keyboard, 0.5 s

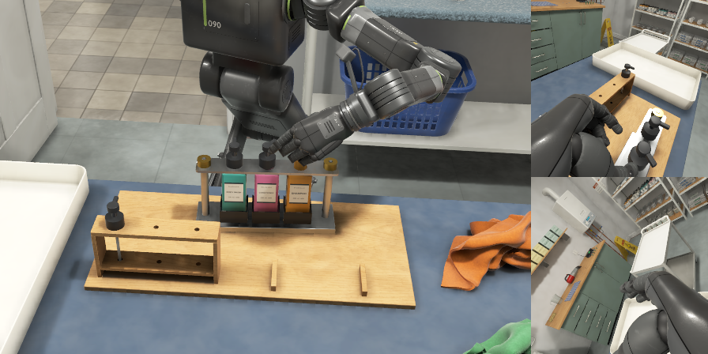R -408 396 1275, 15 18 -97, -98 17 -12, 96, tips 15 -12 123, 21 106 124, 4 106 125, -13 107 122, -28 104 102. L 55 707 1087, -51 71 49, 69 0 72, 26, tips 15 -19 124, 15 -75 126, 7 -43 74, -10 -40 66, -21 -39 60. Base. Camera 933, 2 59 81, 100 -3 0

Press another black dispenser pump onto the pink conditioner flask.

L> a6 r6 w6 k6 l6
